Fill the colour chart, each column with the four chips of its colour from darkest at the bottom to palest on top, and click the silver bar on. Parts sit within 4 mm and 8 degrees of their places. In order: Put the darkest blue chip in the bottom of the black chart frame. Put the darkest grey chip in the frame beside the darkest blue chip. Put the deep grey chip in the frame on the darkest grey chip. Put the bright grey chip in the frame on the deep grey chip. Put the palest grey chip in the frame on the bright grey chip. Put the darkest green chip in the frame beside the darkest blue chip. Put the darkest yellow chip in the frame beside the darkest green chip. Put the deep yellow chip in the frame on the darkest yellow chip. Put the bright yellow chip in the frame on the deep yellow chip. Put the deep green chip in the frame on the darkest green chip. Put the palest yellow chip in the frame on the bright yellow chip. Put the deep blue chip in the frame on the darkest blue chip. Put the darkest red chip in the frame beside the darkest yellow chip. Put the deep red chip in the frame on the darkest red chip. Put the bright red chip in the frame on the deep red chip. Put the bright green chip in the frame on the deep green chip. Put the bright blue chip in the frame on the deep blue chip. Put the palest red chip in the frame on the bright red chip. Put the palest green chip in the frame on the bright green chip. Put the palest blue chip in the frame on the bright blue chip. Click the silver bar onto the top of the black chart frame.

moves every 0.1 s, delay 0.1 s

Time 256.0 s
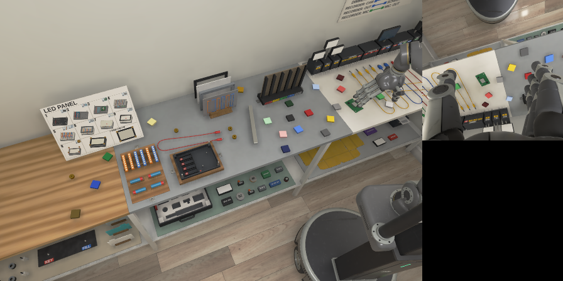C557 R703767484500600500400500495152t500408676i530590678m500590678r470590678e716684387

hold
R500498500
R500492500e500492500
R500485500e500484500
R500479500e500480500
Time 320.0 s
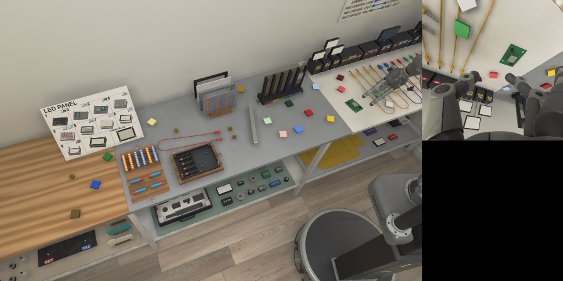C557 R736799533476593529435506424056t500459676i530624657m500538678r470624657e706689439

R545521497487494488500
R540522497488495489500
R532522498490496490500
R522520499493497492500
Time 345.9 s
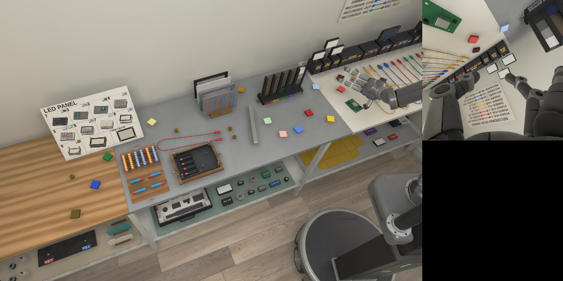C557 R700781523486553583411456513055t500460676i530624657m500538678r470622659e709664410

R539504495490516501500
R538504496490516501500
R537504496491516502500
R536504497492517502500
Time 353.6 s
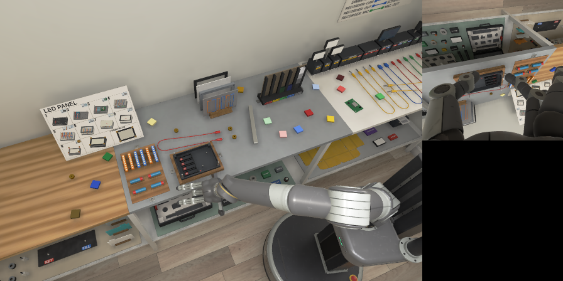C557 R491798374465587534408474471055t500460676i530624657m500538678r470619662e585679314

R500500499 B571502525
B572502525
B572502526
B572502526
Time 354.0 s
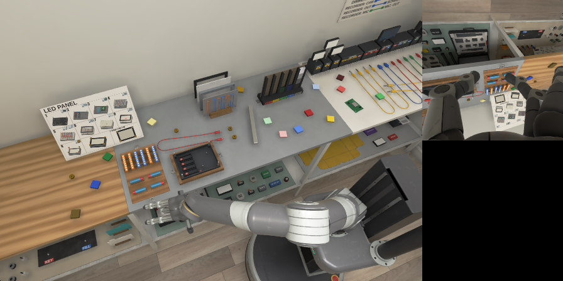C557 R458798354462587531411474463055t500460676i530624657m500538678r470619662e557679302

B571502525
B570502525
B568502524
B566501523
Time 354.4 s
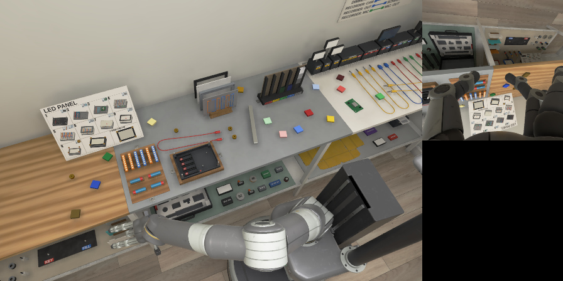C557 R427798332460587527414474456055t500460676i530624657m500538678r470619662e530679289

B563501522
B561501523
B557501522
B553501520
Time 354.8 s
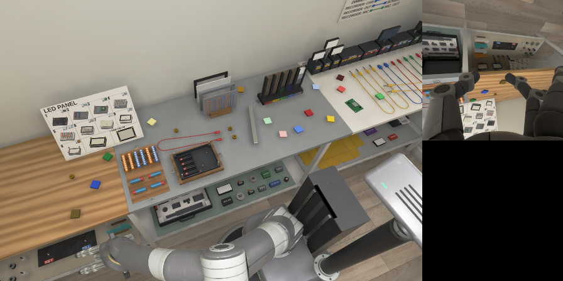C557 R400798311458587525417474450055t500460676i530624657m500538678r470619662e506679275

B548501518
R501499501 B543501516
B538501513
B533501511
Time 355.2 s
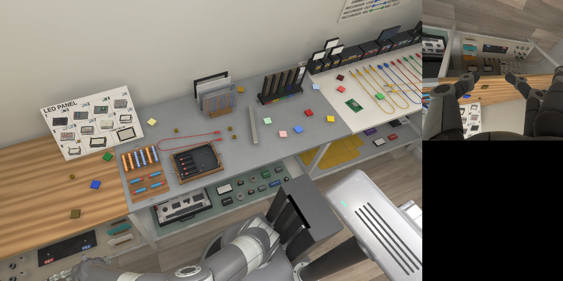C557 R381798293457587522420475445055t500460676i530624657m500538678r470619662e489679263

B527501509
B521500507
B515500504
B509500504
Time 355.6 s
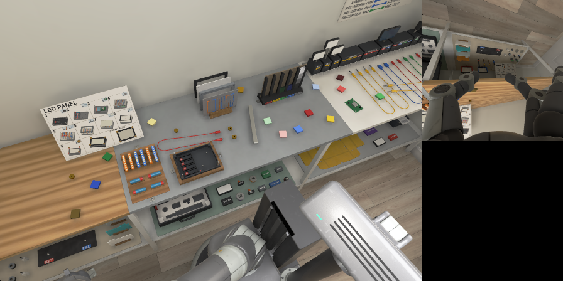C557 R370798283456587521422475443055t500460676i530624657m500538678r470619662e480679256

hold
hold
hold
hold
